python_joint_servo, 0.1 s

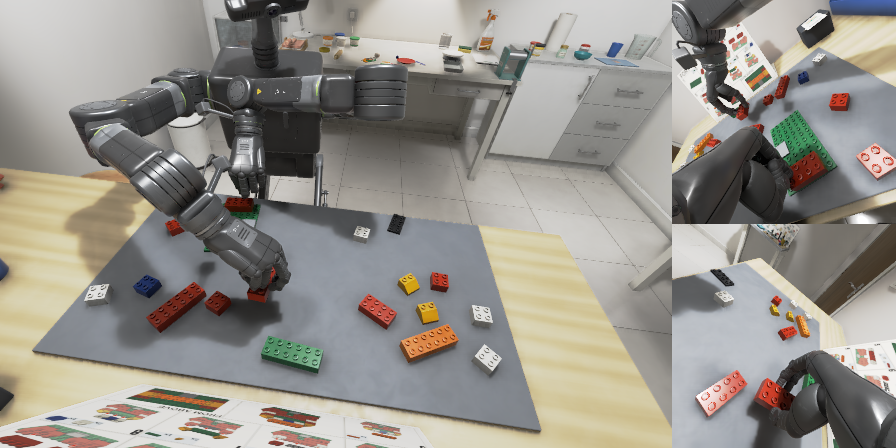R joints 110 9 -87 57 112 -65 -33, 623 64 73, 0 0 -100, 21 98 0, 27, tips 15 25 124, 23 67 125, 7 67 125, -10 43 56, -22 41 51. L joints 126 10 -93 130 77 -95 120, 364 -25 59, 0 0 -100, -100 -2 0, 0, tips 21 -44 80, 18 -46 124, 6 -43 75, -10 -40 66, -22 -39 60. Torso joints 144. Base. Camera 965 172 525, -74 3 -68, -1 100 5
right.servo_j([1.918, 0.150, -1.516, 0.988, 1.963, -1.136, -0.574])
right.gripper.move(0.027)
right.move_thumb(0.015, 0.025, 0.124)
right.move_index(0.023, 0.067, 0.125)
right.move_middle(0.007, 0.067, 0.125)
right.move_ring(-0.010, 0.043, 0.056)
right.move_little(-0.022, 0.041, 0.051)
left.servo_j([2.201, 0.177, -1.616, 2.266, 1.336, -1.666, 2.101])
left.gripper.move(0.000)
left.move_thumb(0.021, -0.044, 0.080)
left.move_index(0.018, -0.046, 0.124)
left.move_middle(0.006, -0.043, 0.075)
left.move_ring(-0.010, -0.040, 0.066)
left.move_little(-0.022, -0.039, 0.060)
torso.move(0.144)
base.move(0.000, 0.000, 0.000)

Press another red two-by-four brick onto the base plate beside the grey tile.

right.gripper.move(0.013)
right.move_thumb(0.016, 0.035, 0.122)
right.move_index(0.023, 0.062, 0.124)
right.move_middle(0.006, 0.063, 0.124)
right.move_little(-0.021, 0.041, 0.051)
left.servo_j([2.186, 0.171, -1.633, 2.272, 1.313, -1.662, 2.114])
left.move_thumb(0.021, -0.045, 0.081)
left.move_index(0.017, -0.048, 0.124)
left.move_middle(0.006, -0.044, 0.075)
